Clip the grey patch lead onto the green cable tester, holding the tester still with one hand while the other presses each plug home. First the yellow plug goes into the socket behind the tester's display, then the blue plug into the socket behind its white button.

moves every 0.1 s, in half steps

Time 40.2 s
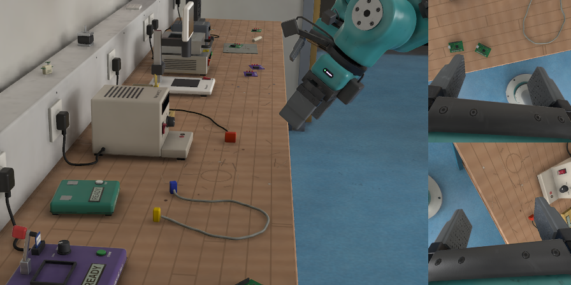C519 R559595650449580470416459535094 L534583520448584517545511589094

hold
R490502497 L494502504
R473506490498502498500 L487508513502498502500
R451512481494504496500 L475514522502496504500
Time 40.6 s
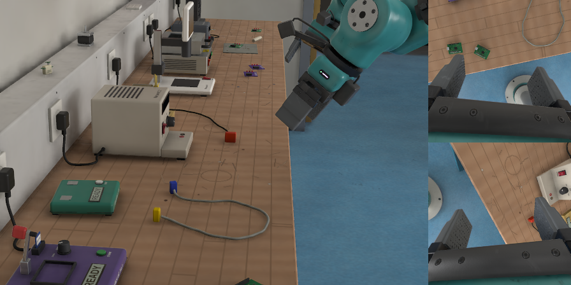C519 R555595648449581470416460536094 L532584522447583517544510589094

R432516472492506496492 L466520528502496504496
R418520467492506494500 L456526537504496504500
R414520465492506494486 L452528541504494506492
R412522465492506494500 L449532543504494508500
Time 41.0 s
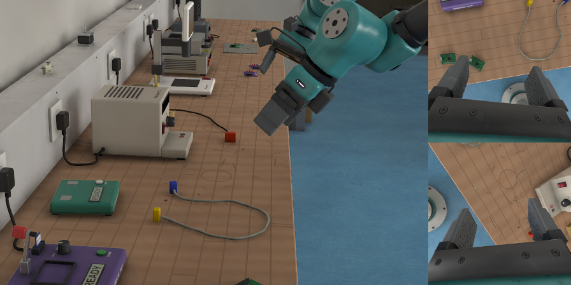C519 R537600641451581467416466542076 L523589530443581516540510591083

R412522463490508495485 L447534543506494508492
R412522463490508497500 L449534543506494506500
R410524463490506497481 L449536545506494506492
R412524465492506494500 L451536543504494508500
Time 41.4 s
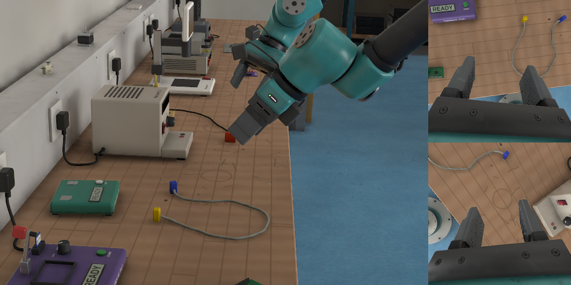C519 R517605633452580464417473549049 L511597540439577517535508593067

R410528465492508494481 L447538543504494508492
R412528465490508495500 L447536543506494508500
R412528463490506495482 L447538543506494506492
R414526465492506496500 L452536541504494506500
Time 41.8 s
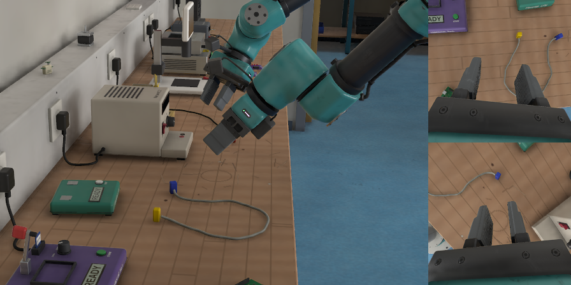C519 R498611625454580461419480555022 L500605549434574516530506595052

R412530465492508496485 L450538541504494506494
R414530467492508496500 L450538541506494508500
R414530465490506495494 L448540541506494508497
R414530465490506495500 L450540541504494506500
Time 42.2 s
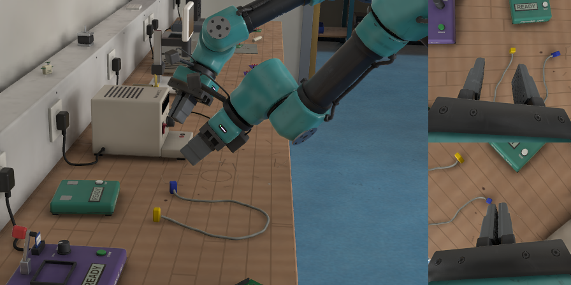C519 R479618618456579457421488560003 L489614558430570516525504597043

R416532467492508496495 L452540541504494506500
R414534465492508496500 L452542541504494506500
R416532465492506494500 L454542539504494506500
R416532467492506494500 L456540537504494506500
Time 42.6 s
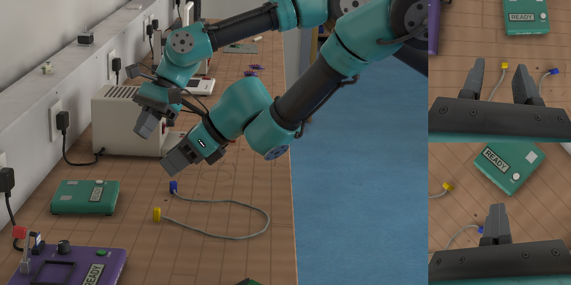C519 R460625610457578455424495564000 L479623567427567514520502598043

R422532469492506496500 L462534532504496506500
R436528474492506498500 L472526526
R455518483494504498500 L481518517502498502500
R471508492 L489512511
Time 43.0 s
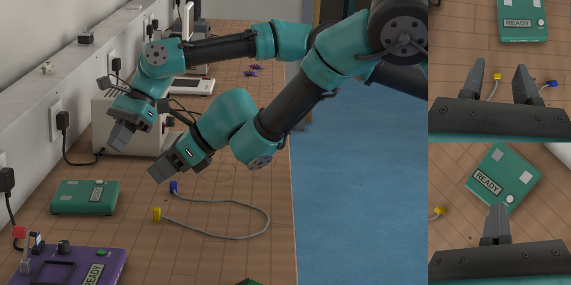C519 R447630605457577452426500567000 L473629572425565514518500598043

R488504497
R498498500500502502500
L500500500
R500500500
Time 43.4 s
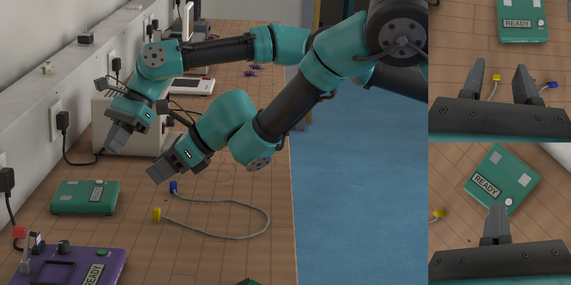C519 R447630605456577453426500568000 L473629572425565514518500598043

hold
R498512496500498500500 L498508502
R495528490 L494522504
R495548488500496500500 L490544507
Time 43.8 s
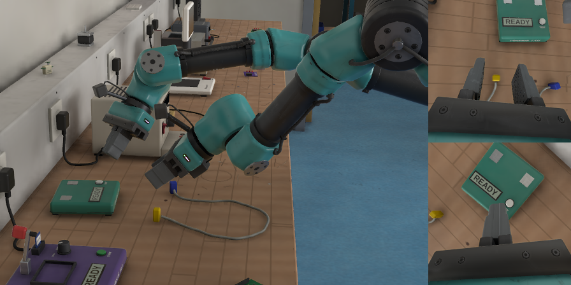C519 R446635604457577452426500567000 L472632573425565514518500598043

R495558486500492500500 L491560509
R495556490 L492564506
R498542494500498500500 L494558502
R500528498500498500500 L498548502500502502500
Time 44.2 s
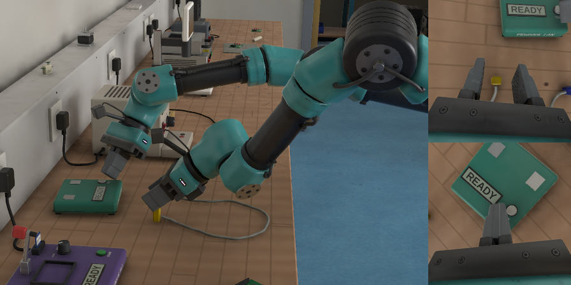C519 R446645602459577451423500564000 L470645574425564514518500598043

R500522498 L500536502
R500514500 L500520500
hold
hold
